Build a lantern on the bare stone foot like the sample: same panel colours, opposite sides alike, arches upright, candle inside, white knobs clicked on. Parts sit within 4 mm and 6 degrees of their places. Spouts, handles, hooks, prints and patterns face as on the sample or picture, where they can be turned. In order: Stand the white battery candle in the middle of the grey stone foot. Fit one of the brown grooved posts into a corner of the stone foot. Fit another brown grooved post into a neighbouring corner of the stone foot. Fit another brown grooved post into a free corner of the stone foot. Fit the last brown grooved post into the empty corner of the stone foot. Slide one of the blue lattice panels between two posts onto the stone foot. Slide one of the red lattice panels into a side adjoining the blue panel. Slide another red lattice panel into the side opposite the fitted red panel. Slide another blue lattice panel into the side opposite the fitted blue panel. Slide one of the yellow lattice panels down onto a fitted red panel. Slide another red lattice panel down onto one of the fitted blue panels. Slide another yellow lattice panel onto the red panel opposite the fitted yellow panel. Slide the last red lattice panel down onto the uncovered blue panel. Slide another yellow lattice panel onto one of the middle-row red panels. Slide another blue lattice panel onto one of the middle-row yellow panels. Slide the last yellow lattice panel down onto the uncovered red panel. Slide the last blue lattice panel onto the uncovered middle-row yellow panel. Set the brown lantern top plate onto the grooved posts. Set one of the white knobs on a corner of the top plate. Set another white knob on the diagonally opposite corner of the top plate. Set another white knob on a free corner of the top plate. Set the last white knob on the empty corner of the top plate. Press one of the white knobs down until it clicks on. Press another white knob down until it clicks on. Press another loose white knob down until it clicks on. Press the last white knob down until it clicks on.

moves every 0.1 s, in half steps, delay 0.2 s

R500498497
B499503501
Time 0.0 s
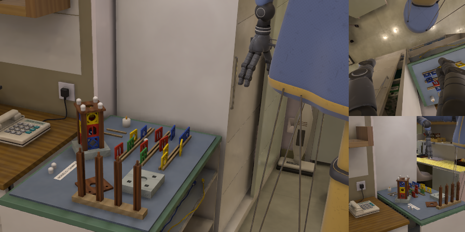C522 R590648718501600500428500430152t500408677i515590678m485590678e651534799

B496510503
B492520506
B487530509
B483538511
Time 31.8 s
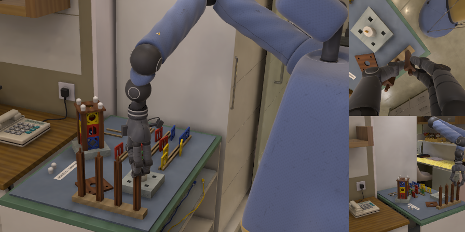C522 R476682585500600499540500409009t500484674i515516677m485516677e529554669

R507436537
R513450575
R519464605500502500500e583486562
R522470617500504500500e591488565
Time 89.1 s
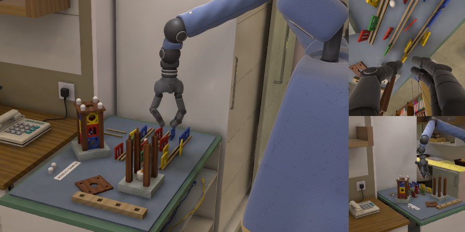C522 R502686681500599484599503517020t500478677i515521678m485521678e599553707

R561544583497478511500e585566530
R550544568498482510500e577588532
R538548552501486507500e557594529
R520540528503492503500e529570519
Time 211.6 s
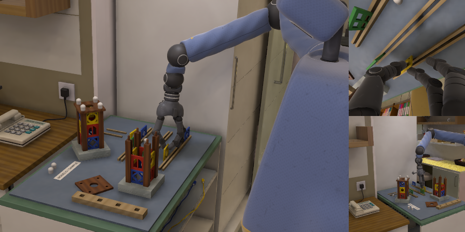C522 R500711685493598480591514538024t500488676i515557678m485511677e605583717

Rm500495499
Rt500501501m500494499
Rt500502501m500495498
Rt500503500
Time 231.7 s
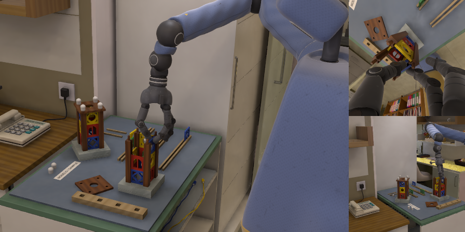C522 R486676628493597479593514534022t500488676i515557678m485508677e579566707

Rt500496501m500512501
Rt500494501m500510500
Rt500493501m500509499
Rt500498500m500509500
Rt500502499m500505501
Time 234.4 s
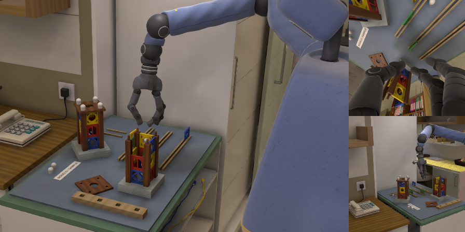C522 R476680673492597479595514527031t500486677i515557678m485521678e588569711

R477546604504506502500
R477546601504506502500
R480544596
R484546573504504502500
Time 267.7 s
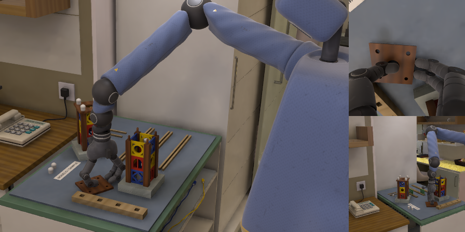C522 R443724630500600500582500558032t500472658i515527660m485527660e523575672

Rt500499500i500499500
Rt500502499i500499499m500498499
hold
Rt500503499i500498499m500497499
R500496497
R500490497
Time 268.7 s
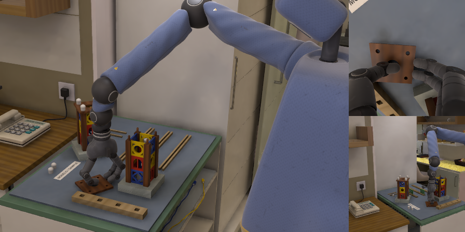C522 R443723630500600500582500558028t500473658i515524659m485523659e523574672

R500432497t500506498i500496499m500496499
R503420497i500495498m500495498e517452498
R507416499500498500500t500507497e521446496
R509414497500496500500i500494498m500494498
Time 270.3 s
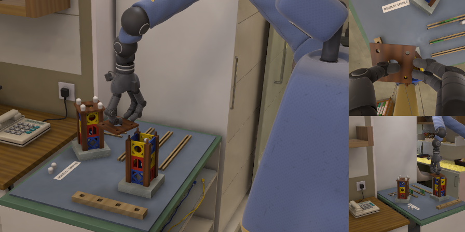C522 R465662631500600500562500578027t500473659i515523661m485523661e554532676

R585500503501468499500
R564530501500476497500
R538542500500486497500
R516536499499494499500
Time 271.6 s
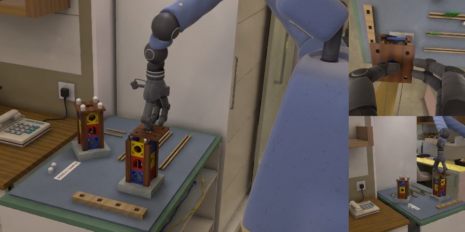C522 R488668632500600500537500593027t500473659i515523661m485523661e569530684

R467496506500498486500e451498469
R476500503500500489500
R489504500
R499508499
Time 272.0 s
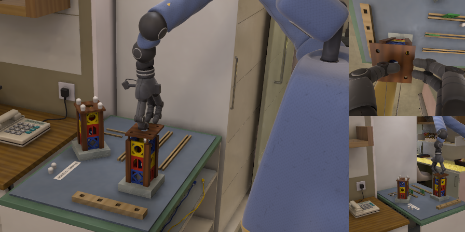C522 R483668634508600500536497593027t500473659i515523661m485523661e561529678

R503508500
R503504500
R501500501
R500500500
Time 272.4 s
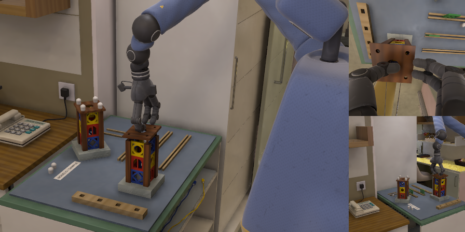C522 R481669635512599500537495593027t500473659i515523661m485523661e558530677

R501502499
R502502496
hold
R500500494
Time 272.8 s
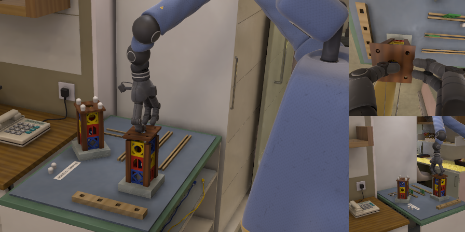C522 R481670635512599500536495593027t500473659i515523661m485523661e558531678

R502502496
R503502497
R504500496
R503502497
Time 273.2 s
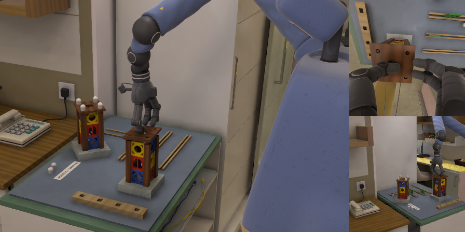C522 R481671635512599500537495593027t500473659i515523661m485523661e558531678

R502504496
R503502497500498511500
R503500497499498523500
R504498499498500518500
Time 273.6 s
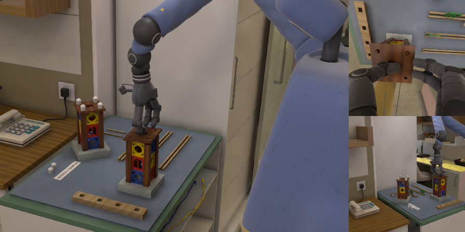C522 R481672635511599500537495593027t500473659i515523661m485523661e558532678

hold
hold
hold
R499496496
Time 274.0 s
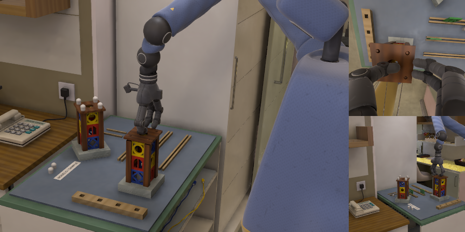C522 R482673635501600500536500593027t500473659i515523661m485523661e564533683

hold
R501498499
R500504497499502501500
R500508497
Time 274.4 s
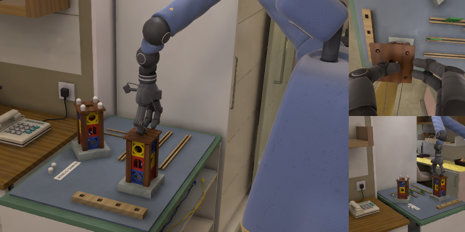C522 R481673635501600500536500593027t500473659i515523661m485523661e564533683

R500510497496502501500
R502506496
R503502497
hold
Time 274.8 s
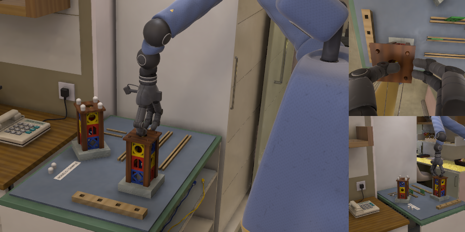C522 R481674635500600498537501593027t500473659i515523661m485523661e565535685

R500500497
hold
Rt500505498i500497499m500497499
Rt500501500i500499500m500499500
Rt500498500i500502500m500502500
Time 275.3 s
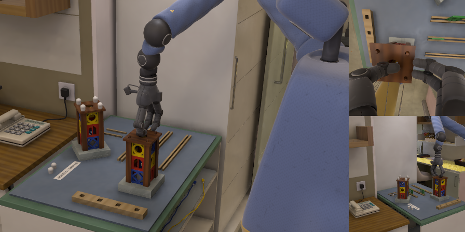C522 R481675635500600497538503593027t500473659i515523661m485523661e565535685

Rt500497500i500503500m500503500
Rt500495500i500505500m500505500
Ri500505500m500506500
Rt500499500m500504500
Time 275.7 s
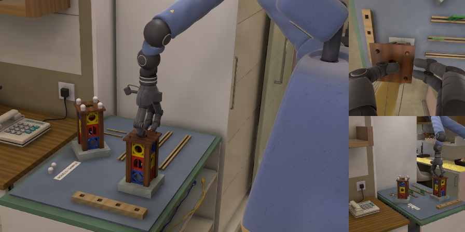C522 R481675635500600497538503593031t500471660i515525661m485524661e565536685

Rt500501499
hold
Rm500500499
hold
R501498499
R501492499
R501480499
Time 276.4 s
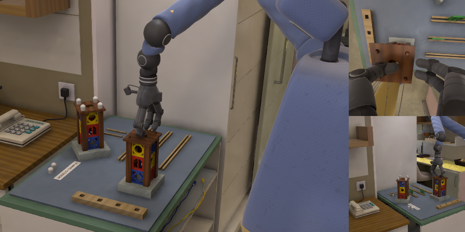C522 R481675635500600497538503593037t500469659i515529661m485529660e565536686

R501462504e517480495
R502446511501502501500
R503462535501504501500
R506506571501508501500
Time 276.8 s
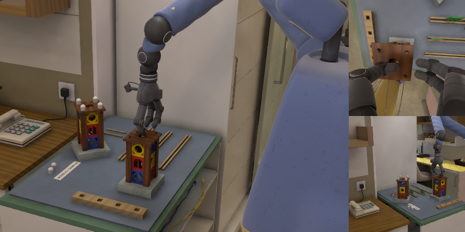C522 R482671636500600497538503593037t500470659i515529661m485529660e567533685

R504542598501510501500e532566560
R505556608503510503500e533582568
R507558606503510503500e539592568
R508554605504510504500e539582556
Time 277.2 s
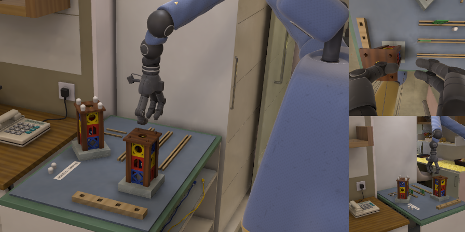C522 R482671649498600498542503591037t500470659i515529661m485529660e575537691

R509554604504510504500e535564544
R507554603504510504500e530548532
R507556603504510504500
R505552602504510504500e531570536
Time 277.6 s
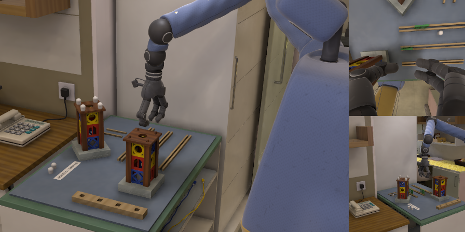C522 R484683673496600499549503587037t500470659i515529661m485529660e583553703

R507556601504510504500e533578538
R507562595504510504500e526582533
R505566578504508504500e519584529
R504568551e509572522
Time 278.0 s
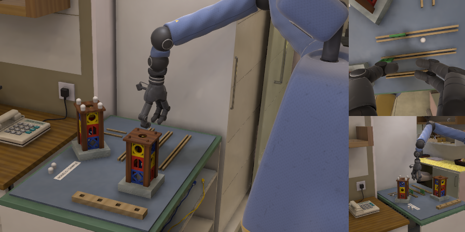C522 R485696695494600500555503583037t500470659i515529661m485529660e589565710

R499560525503502503500e497550511
R500542508
R500522500
R500508497
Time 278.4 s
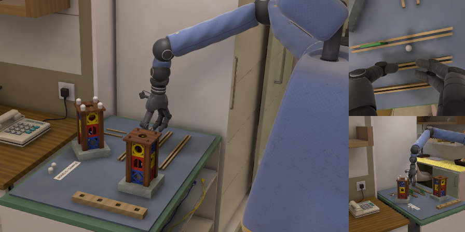C522 R486710708492600502558503581037t500470659i515529661m485529660e591579714

hold
hold
hold
hold
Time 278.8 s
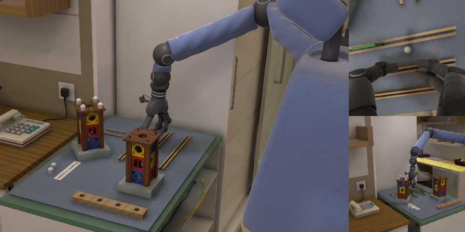C522 R486714709492600502558503581037t500470659i515529661m485529660e591581714

hold
R493500501t500503500i500496499m500497500
R486506508t500502500i500498499m500499500
R475512515t500504498i500496498m500497499
R471518519t500499500i500499500m500499500
R478524512t500502499i500498499m500498499
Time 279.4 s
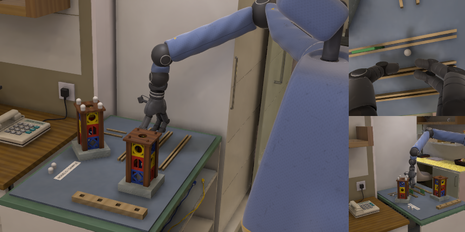C522 R484715710492600502558503581033t500472658i515527660m485527660e590581714

R491524505t500501501i500499501m500498501
R497520500t500502500i500499500m500499500
R500516497t500501501i500500501m500499501
R502508496t500502500i500498500m500498500
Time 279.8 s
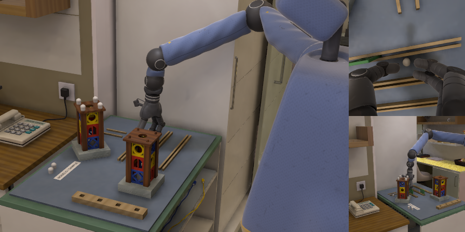C522 R480721713492600502558503581029t500473658i515525660m485525660e585585713

Rt500500501i500500501m500499500
R500496497
Rt500499500i500501500m500501500
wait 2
Rt500505500i500495500m500493500
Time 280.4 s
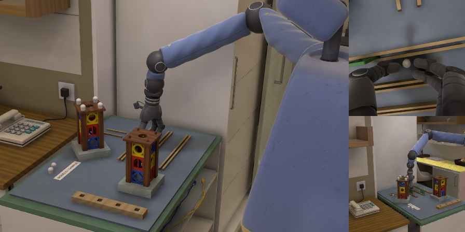C522 R480723713491600502558503581029t500474659i515525660m485525660e584587714

Ri500493500m500490500
Rt500505500i500495500m500495500
Rt500503500i500495500m500495500
Rt500502500i500495500
Rt500503500i500496500
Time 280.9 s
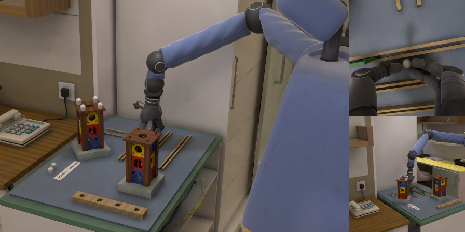C522 R480723713491600502558503581017t500479659i515519660m485518660e584587714

Rt500504500
Rt500502499i500498499m500498499
Rt500504497i500495498m500495498
Rt500506496i500493497m500493497
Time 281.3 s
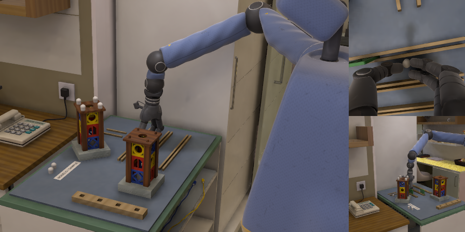C522 R480723713491600502558503581011t500482659i515516660m485515660e584586714

R500490497t500505497i500494497m500495498
R500480497i500493497
R502460493t500503499i500494498m500500501
R503440483t500501500i500496499m500502502
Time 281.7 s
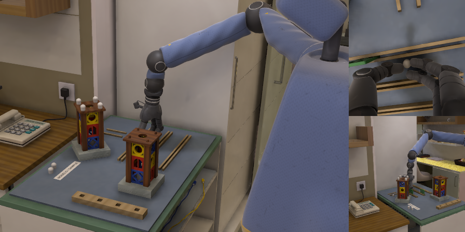C522 R480722713491600502558503581007t500482658i515516660m485509658e584586714

R507428461m500503502e509462495
R512424431e507460493
R514426407e507462493
R516428397t500501499e503462492
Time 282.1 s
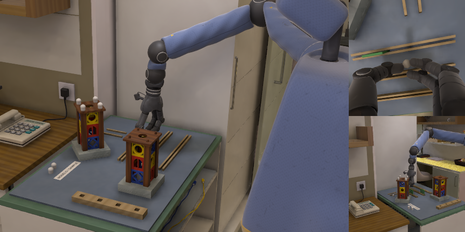C522 R481709707491600503558503581008t500482659i515515661m485511659e587580713

R515428396i500498499
R516428394
R515430396497500497500t500501500
R515428396m500501500
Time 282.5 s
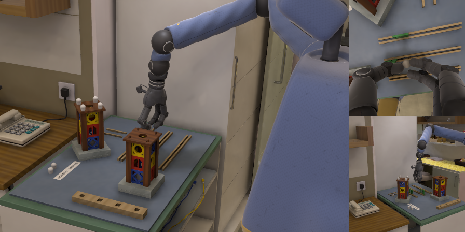C522 R483696689491600503558503581009t500482659i515515661m485512659e589570711

R516428394e484458480
R515428393e484452477
R516430394
R516428394t500500499
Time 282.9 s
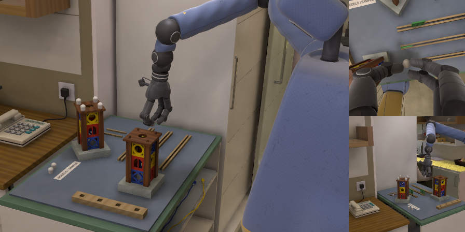C522 R487681667491600503558503581010t500482659i515515661m485512660e587561708

R516428394
R515432393
R513456406t500501500e467466471
R511496424e465486481
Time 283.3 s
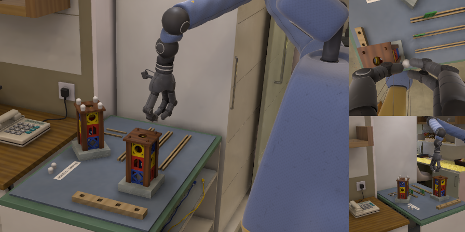C522 R491664643491600503558503581010t500481658i515515661m485512660e583551702

R504522449
R504528475
R502520493
hold
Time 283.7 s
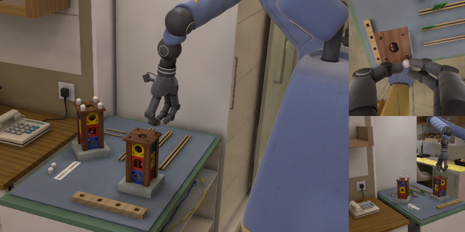C522 R492664629492600503558502581010t500481659i515515660m485512660e575546697

hold
R500498494
hold
hold
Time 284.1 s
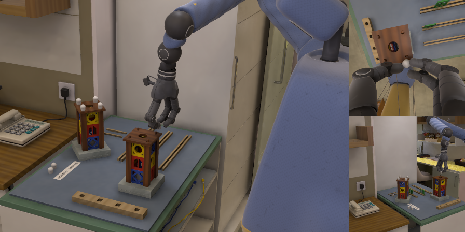C522 R493666629492600502558503581010t500481659i515515660m485512660e574548698

hold
R494502503503500500500
R489506505506500503500
R490510504
R496512501503500503500
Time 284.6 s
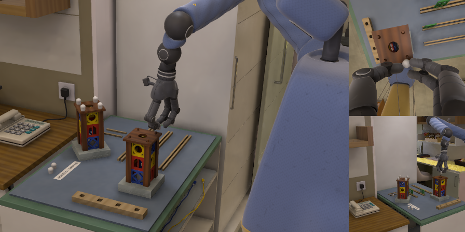C522 R492667630492600503558502581010t500481659i515515660m485512660e574548697

R499512499
R500508497
R500508497
R500508497
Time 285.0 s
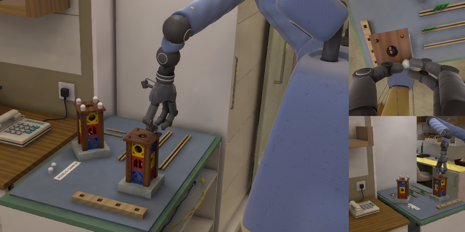C522 R491669631490599505558502581010t500481659i515515660m485512660e572550697

R502506496
hold
hold
hold
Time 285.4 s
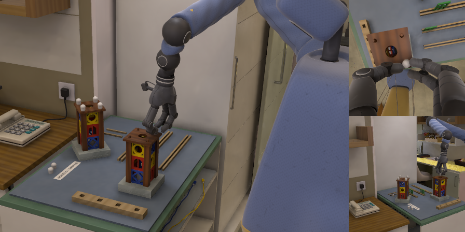C522 R491672631490599505558502581010t500481659i515515660m485512660e572551698

Ri500499500
Rt500499500i500499500
Rt500498500i500502500m500502500
Rt500497500i500503500m500503500
Rt500496500i500505500m500505500
Rt500493500i500509500m500510500
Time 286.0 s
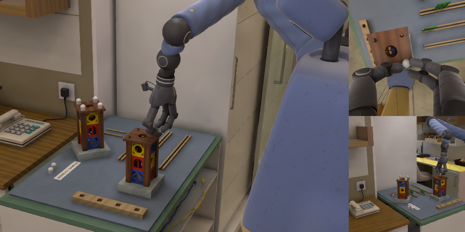C522 R491671631490599505558502581010t500481659i515515661m485512660e572551698

Rt500495500
Rm500507501
hold
hold
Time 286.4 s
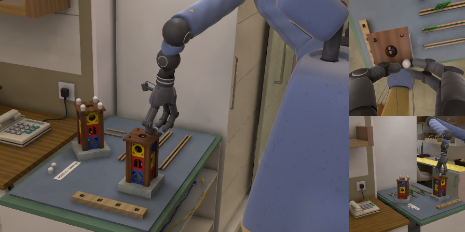C522 R491672631490599505558502581025t500474659i515523661m485521659e572551698

Rm500501500
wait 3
R500492497
R500480497
R494462497500502500500
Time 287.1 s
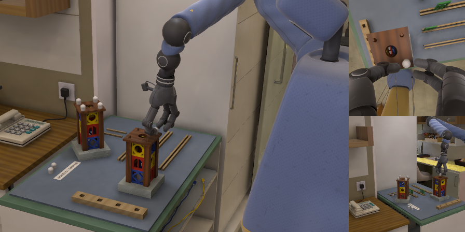C522 R491672631490599505558502581029t500473659i515525661m485525660e572551698

R482446498500504500500e507472487
R455458501499512499500e485478481
R418494503497522497500
R391524506497528497500
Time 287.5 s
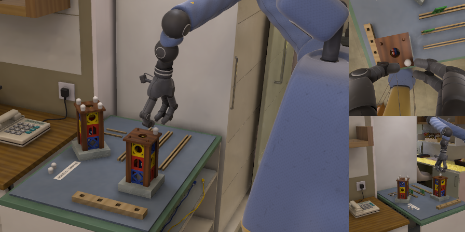C522 R488663631490599505560502580029t500473659i515525661m485525660e573547696

R381536508496530498500
R381534508496530498500e416538469
R384534508497532500500e415536462
R384532508499532501500
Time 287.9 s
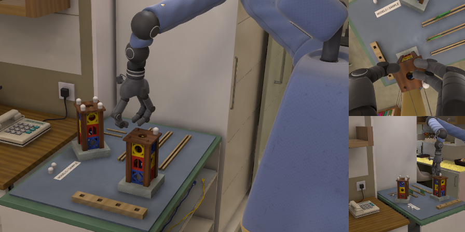C522 R468667632493600504573502568029t500473659i515525661m485525660e558550690

R382534506499530501500
R381536508497530500500
R381536508499532499500
R381536508500532500500
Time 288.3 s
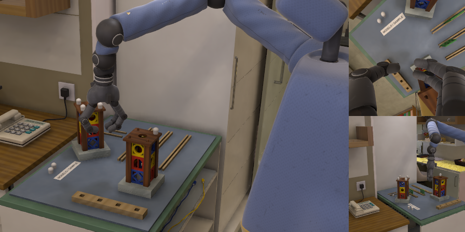C522 R440676635496600502588502547029t500473659i515525661m485525660e539558681

R381536508500532500500
R389542508500530500500
R397554507500526500500
R414570504500522500500
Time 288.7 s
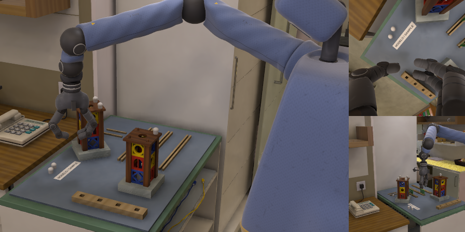C522 R414684637500600500597500525029t500473659i515525661m485525660e520569666

R432584504501518501500
R453588503503512503500
R473584501503508503500
R487566498
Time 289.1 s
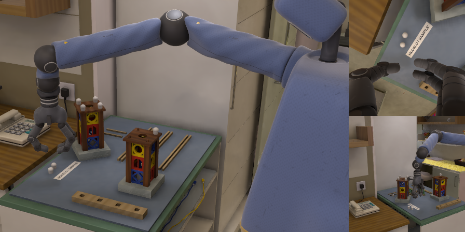C522 R397700638501600499599499510029t500473659i515525661m485525660e504585650

R497544500
R500522500
R503510497
hold
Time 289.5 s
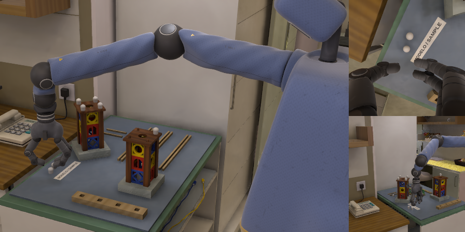C522 R394713638501600500600499508029t500473659i515525661m485525660e500595645

hold
hold
hold
R500490500500506500500
R500484503500514500500
